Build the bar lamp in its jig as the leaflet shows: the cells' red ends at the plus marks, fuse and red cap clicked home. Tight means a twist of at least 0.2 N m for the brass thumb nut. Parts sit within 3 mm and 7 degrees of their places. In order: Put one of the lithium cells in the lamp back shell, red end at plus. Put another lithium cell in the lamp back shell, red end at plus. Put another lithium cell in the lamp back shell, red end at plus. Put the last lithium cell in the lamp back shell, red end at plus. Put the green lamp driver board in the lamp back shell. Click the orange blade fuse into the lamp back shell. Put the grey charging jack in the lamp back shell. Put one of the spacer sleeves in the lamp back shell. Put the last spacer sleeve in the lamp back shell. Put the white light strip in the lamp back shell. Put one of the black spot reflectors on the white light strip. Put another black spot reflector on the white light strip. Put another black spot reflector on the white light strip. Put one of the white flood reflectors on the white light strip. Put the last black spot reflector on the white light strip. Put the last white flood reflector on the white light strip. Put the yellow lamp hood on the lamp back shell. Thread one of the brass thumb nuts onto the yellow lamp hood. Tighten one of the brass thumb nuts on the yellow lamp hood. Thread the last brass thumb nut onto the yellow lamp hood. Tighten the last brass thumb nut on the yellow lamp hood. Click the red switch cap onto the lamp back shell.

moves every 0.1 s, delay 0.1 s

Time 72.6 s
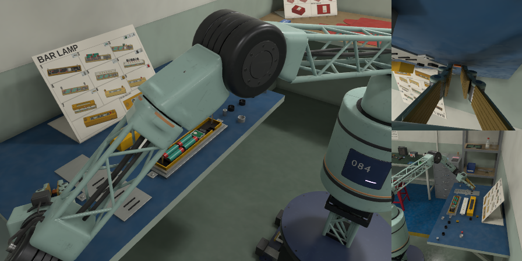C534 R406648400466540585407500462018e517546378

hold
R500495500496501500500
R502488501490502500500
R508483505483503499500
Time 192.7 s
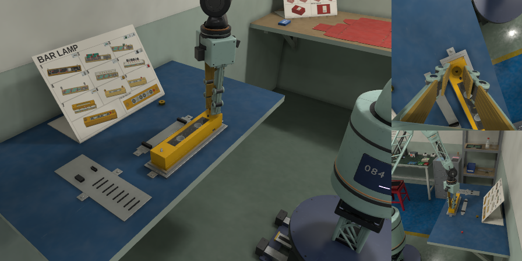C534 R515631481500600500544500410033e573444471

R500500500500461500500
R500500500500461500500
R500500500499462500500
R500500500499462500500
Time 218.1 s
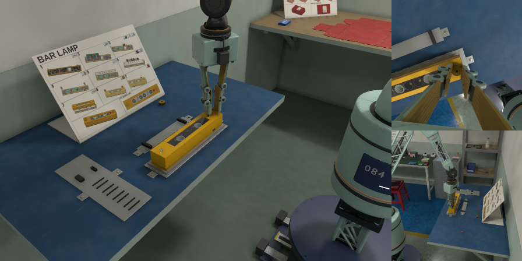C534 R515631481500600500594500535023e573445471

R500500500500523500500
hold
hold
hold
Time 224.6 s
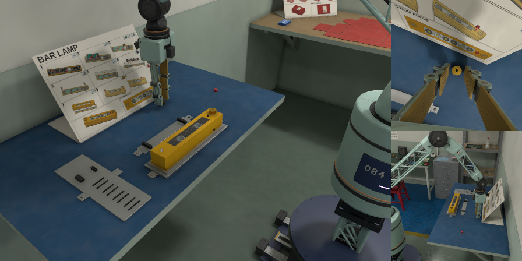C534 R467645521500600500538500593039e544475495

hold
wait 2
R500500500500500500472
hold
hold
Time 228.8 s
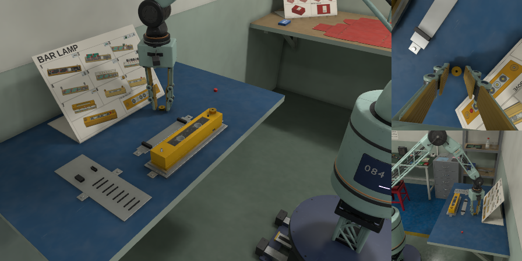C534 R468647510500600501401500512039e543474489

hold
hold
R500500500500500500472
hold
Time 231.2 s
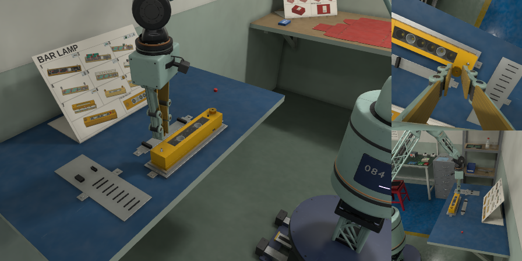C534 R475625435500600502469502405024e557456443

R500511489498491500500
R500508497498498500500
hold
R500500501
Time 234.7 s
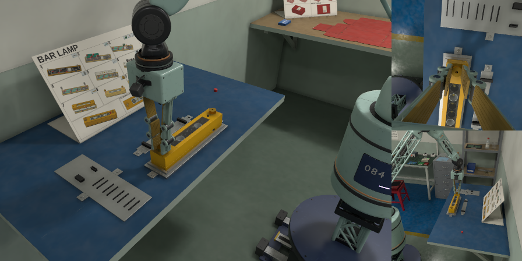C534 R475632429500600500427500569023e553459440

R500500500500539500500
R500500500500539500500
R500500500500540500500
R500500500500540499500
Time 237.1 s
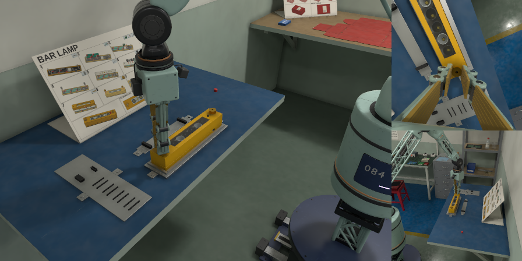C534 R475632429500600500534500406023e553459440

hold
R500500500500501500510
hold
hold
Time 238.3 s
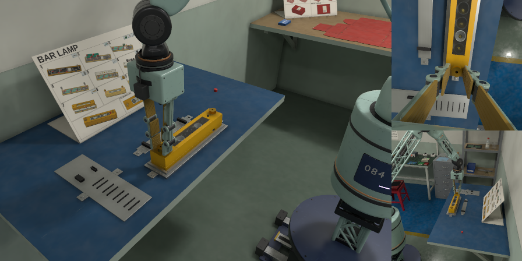C534 R475632429500600500578500437033e553459440

R500500500500462500500
R500500500500462500500
R500500500500461500500
R500500500500461500500
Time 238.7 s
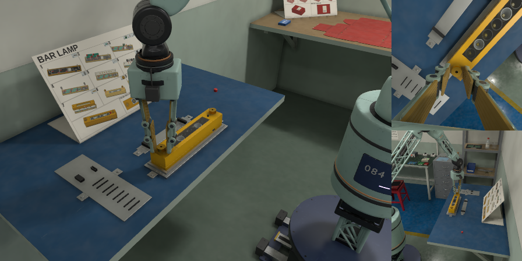C534 R475632429500600500600500492033e553459440

R500500500500462500500
R500500500500462500500
R500500500500461500500
R500500500500461500500
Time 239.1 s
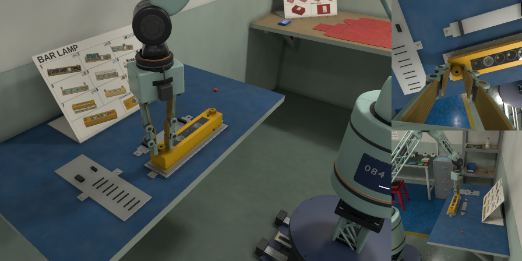C534 R475632429500600500583500556033e553459440

R500500500500461500500
R500500500500461500500
R500500500500461500500
R500500500500462500500
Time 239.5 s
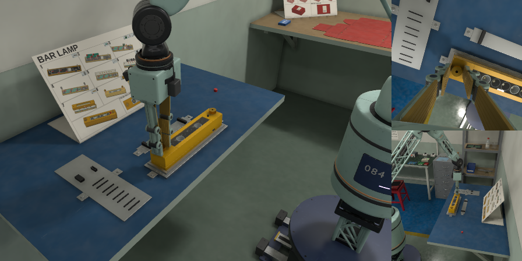C534 R475632429500600500542500591033e553459440

R500500500500462500500
R500500500500461500500
R500500500500461500500
R499500500500462500500
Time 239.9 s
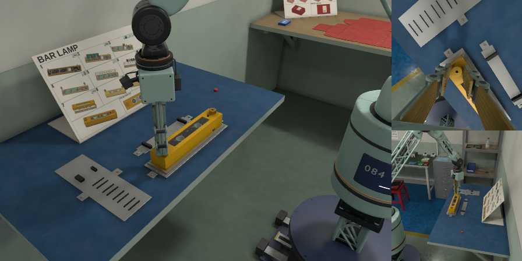C534 R475632429500600499476501597033e553459440

R499500500500462500500
R500500500500462500500
R500500500500461501500
R500500500500461501500
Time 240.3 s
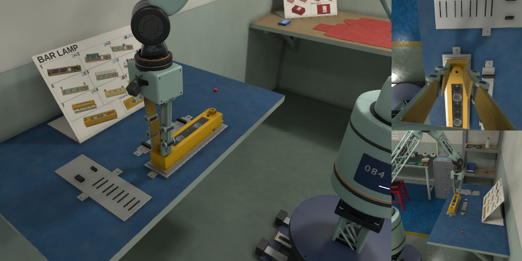C534 R475632429500600500426501567033e553459440

R500500500500461500500
R500500500500462500500
R500500500500462500500
R500500500500461500500
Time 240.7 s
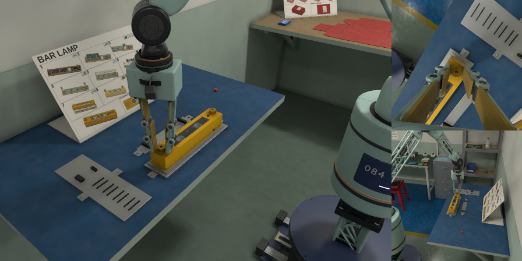C534 R475632429500600500401500513033e553459440

R500500500500461500500
R500500500500462500500
R500500500500461500500
R500500500500461500500
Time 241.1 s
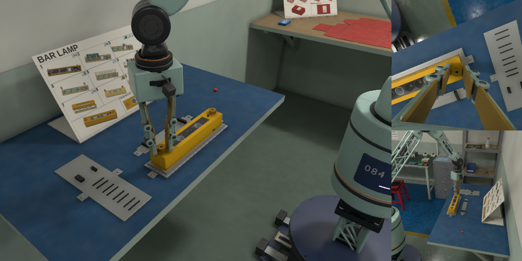C534 R475632429500600500411500454033e553459440

R500500500500461500500
R500500500500462500500
R500500500500472500500
R500500500500488500500
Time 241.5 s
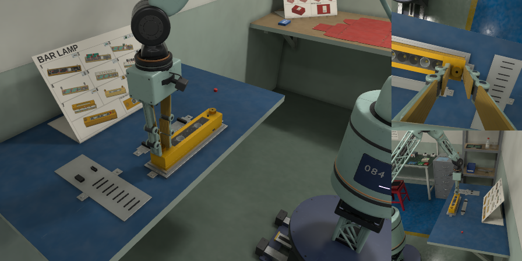C534 R475632429500600500451500413033e553460440

hold
R500500500
R500499500500501500467
hold
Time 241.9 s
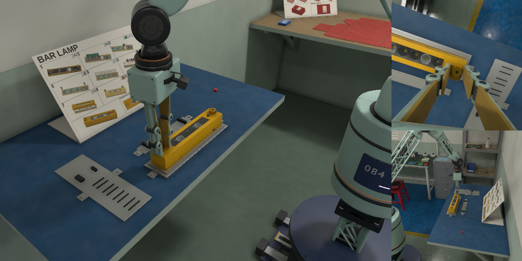C534 R475632429500600500456500410033e553460440

hold
hold
hold
R500500500500510500500
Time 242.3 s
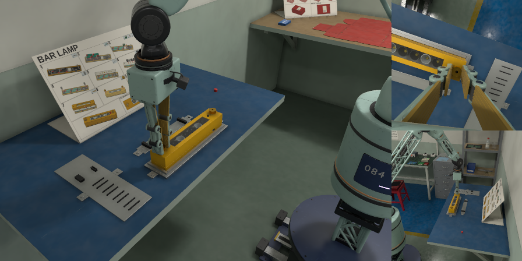C534 R475632429500600500456500410023e553459440

R500500500500527500500
R500500500500537500500
R500500500500538500500
R500500500500538500500
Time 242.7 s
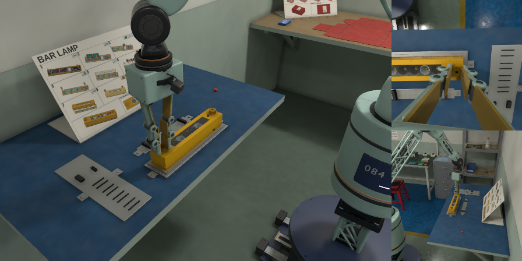C534 R475632429501600500428500431023e553459440

R500500500500539500500
R500500500500539500500
R500500500500539500500
R500500500500539500500
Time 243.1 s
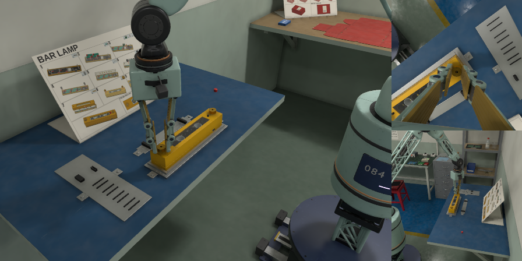C534 R475632429500600500400500491023e553459440

R500500500500538500500
R500500500500538500500
R500500500500539500500
R500500500500539500500
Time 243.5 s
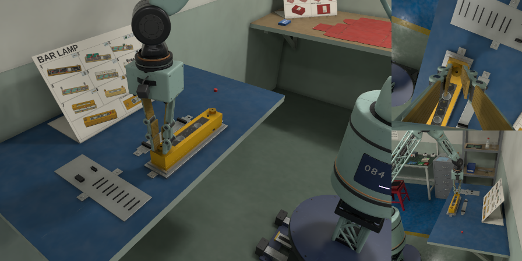C534 R475632429500600500409500543023e553459440

R500500500500539500500
R500500500500539500500
R500500500500539500500
R500500500500538500500
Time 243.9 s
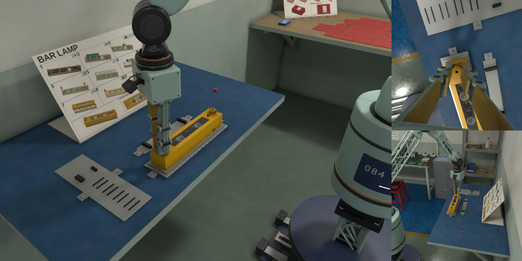C534 R475632429500600500450500587023e553459440

R500500500500539499500
R500500500500539499500
R500500500500539500500
R500500500500538500500
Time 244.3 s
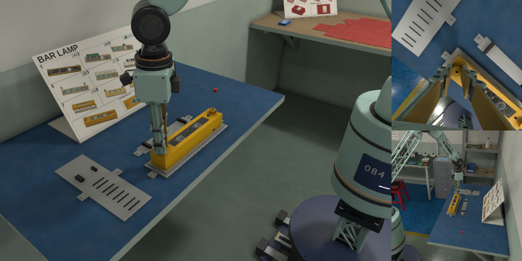C534 R475632429500600500516500599023e553459440

R500500500500539500500
R500500500500539500500
R500500500500539500500
R500500500500539500500
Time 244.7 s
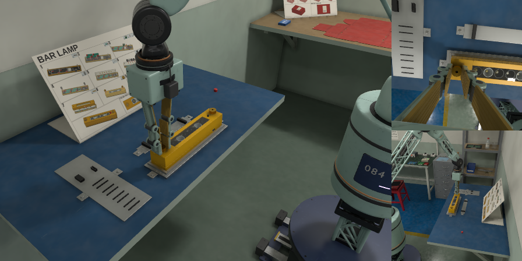C534 R475632429500600500569500572023e553459440

R500500500500539500500
R500500500500538499500
R500500500500538500500
R500500500500539500500
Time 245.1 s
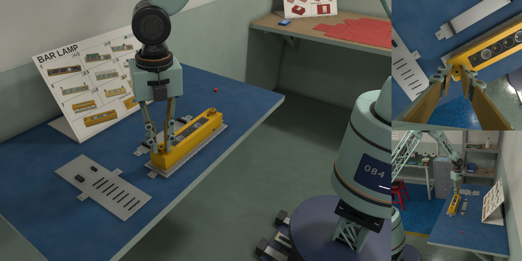C534 R475632429500600500596500528023e553459440

R500500500500539500500
R500500500500539499500
R500500500500539500500
R500500500500539500500
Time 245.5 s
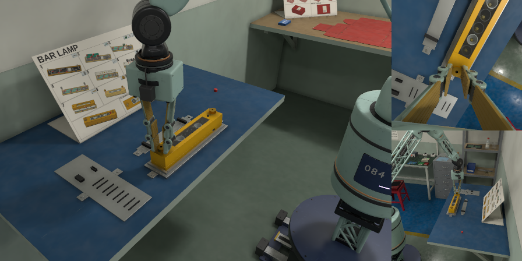C534 R475632429500600500592500461023e553459440

R500500500500539500500
R500500500500539500500
R500500500500538500500
R500500500500533500500
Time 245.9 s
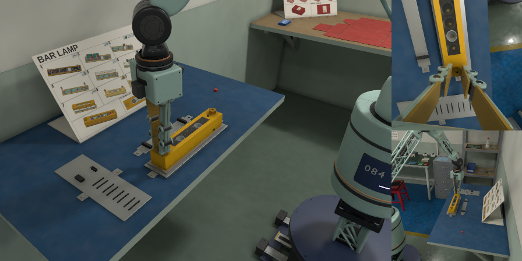C534 R475632429500600500553500416023e553459440

R500500500500519500500
hold
hold
R500500500500500500510
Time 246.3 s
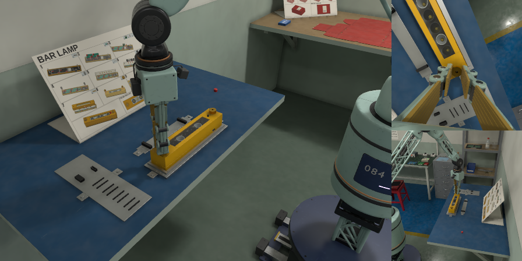C534 R475632429500600500532500405023e553459440

hold
hold
hold
R500500500500499500500
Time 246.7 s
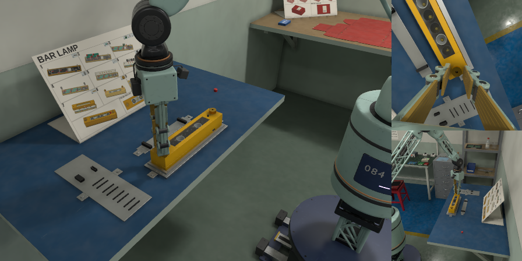C534 R475632429500600500532500405033e553459440

R500500500499488500500
R500500500499472500500
R500500500500463500500
R500500500500461500500
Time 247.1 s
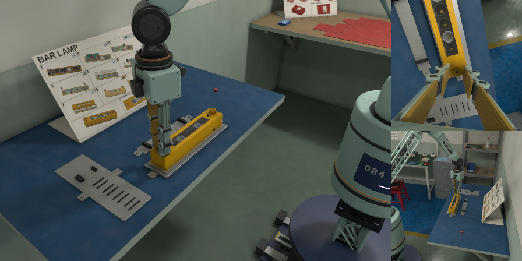C534 R475632429500600499557499418033e553459440

R500500500500461500500
R500500500500461500500
R500500499500461500500
R500500500500461500500
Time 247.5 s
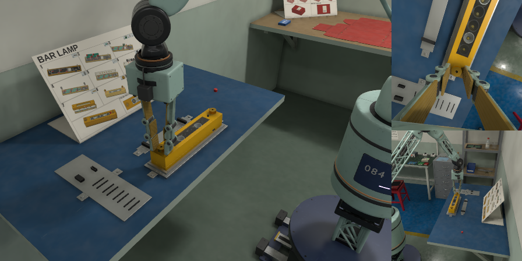C534 R475632429500600500594500465033e553459440

R500500500500461500500
R500500500500462500500
R500500500500462500500
R500500500500461500500
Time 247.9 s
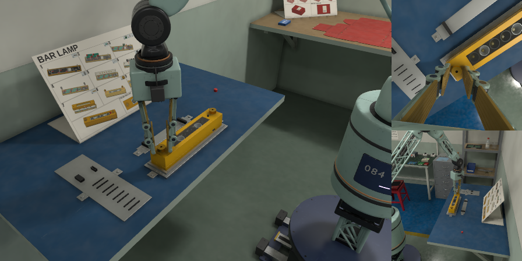C534 R475632429500600500597500524033e553459440

R500500500500461500500
R500500500500461500500
R500500500499461500500
R500500500499462500500
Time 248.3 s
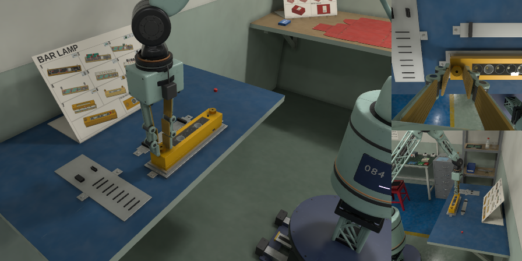C534 R475632429500600500566500575033e553459440

R500500500500462500500
R500500500500461500500
R500500500500461500500
R500500500500461500500
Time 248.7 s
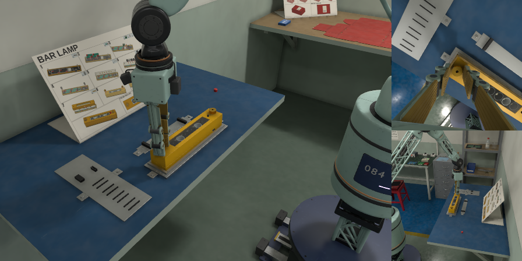C534 R475632429500600500511500599033e553459440

R500500500500461500500
R500500500500462501500
R500500500500462501500
R500500500500461500500
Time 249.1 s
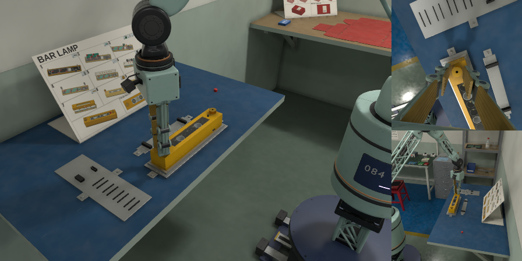C534 R475632429500600500453500588033e553459440

R500500500500461500500
R500500500500461500500
R500500500500462500500
R500501500500462500500
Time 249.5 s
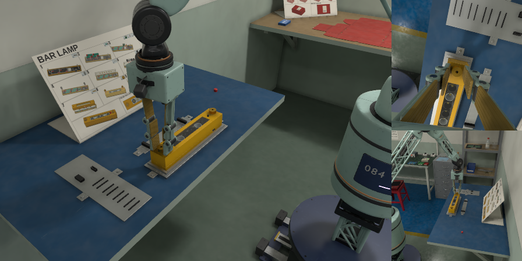C534 R475632429500600500411500546033e553459440

R500500500500461500500
R500500500500461500500
R500500500500462500500
R500500500500462500500
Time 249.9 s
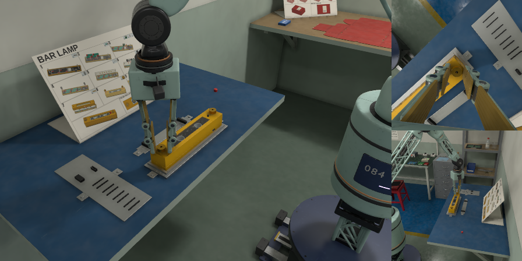C534 R475632429500600500401500487033e553459440

R500500500500461500500
R500500500500461500500
R500500500500462500500
R500500500500462500500
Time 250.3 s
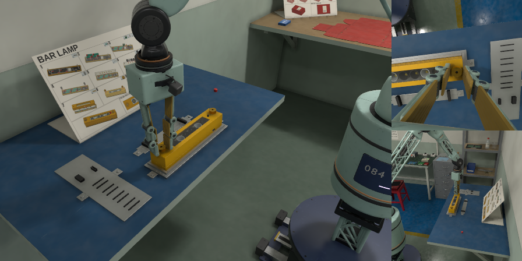C534 R475632429500600500426500433033e553460440

R500500500500468500500
R500500500500483500500
hold
hold
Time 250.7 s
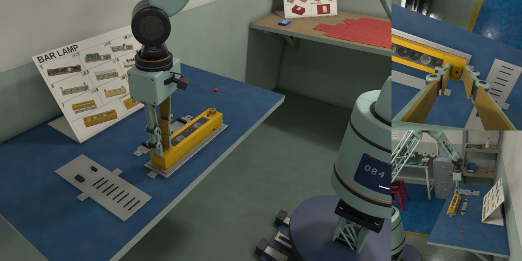C534 R475632429500600500456500410033e553460440

R500500500499500500467
hold
hold
hold
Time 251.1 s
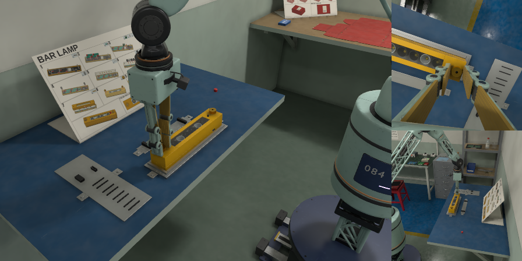C534 R475632429500600499456500410027e553460440

hold
hold
R499500500501501500500
R499500500501514500500
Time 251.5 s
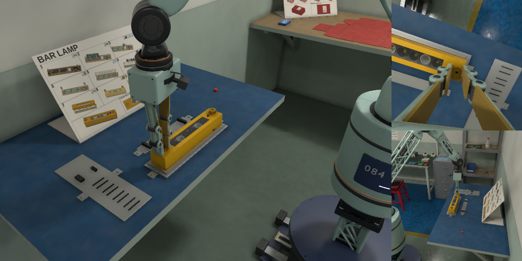C534 R475632429500600499456500410023e553460440

R500500500500530500500
R500500500500538500500
R500500500500539500500
R500500500500538500500
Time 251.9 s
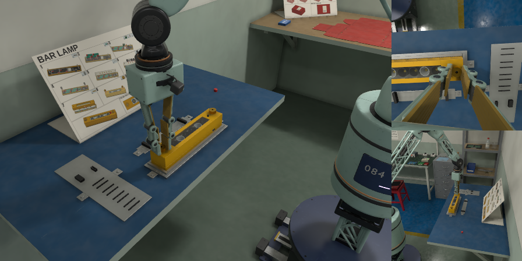C534 R475632429500600499421500439023e553460440

R500500500500538500500
R500500500501539500500
R500500500501539500500
R500500500500538500500
